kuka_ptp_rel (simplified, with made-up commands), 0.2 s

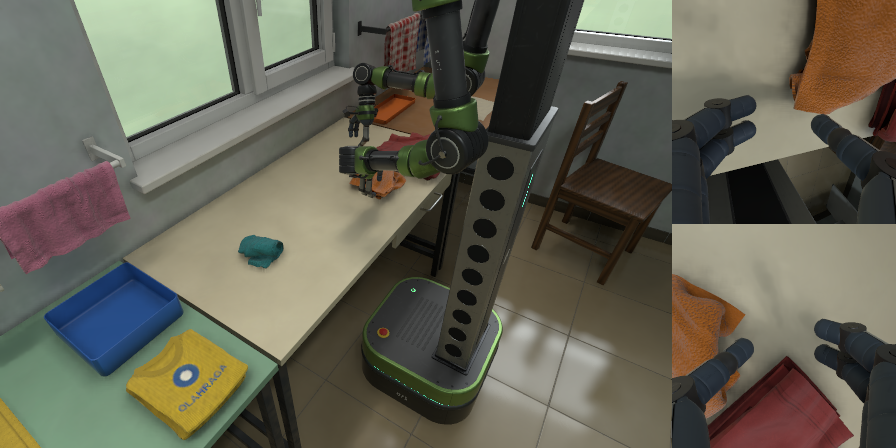R joints -4 -1 92 23 -105 38, 461 -157 279, 30 0 -96, 79 -57 24, 49, tips 0 -34 146, 12 32 146, -12 32 147. L joints -10 -25 95 69 -71 73, 272 31 241, 5 -42 -91, 0 -91 42, 44, tips 0 31 145, 12 -30 146, -12 -30 147. Torso joints 792. Base. Camera -282 1031 979, 46 -64 -62, -82 -57 -3

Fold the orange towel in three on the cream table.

R: PTP_REL {A1 -0.01, A2 -0.03, A3 0.05, A4 0.00, A5 0.00, A6 0.01}
R: GRIP(49.6)
L: PTP_REL {A1 -0.60, A2 -0.15, A3 -0.03, A4 0.25, A5 0.82, A6 0.17}
L: GRIP(44.8)
